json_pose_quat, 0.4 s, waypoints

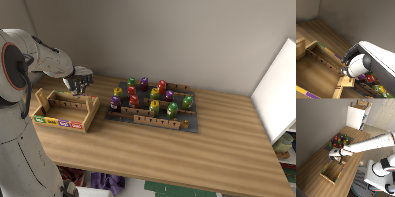R 599 163 149, 1 -1 -100, 100 2 1, 13, tips 21 49 177, 34 83 177, 9 84 178, -14 56 93, -31 55 84. Base. Camera -43 -206 743, 74 2 -67, 9 -99 7
{"arm": {"position": [0.599, 0.163, 0.149], "rotation": [0.009, 0.699, 0.715, 0.000], "gripper": 0.013, "thumb": [0.021, 0.049, 0.177], "index": [0.034, 0.083, 0.177], "middle": [0.009, 0.084, 0.178], "ring": [-0.014, 0.056, 0.093], "little": [-0.031, 0.055, 0.084]}, "base": [0.000, 0.000, 0.000]}

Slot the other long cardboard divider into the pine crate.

{"arm": {"position": [0.589, 0.077, 0.181], "rotation": [0.012, 0.707, 0.707, 0.005], "thumb": [0.021, 0.049, 0.176], "index": [0.034, 0.082, 0.177], "ring": [-0.014, 0.057, 0.094], "little": [-0.030, 0.055, 0.084]}}
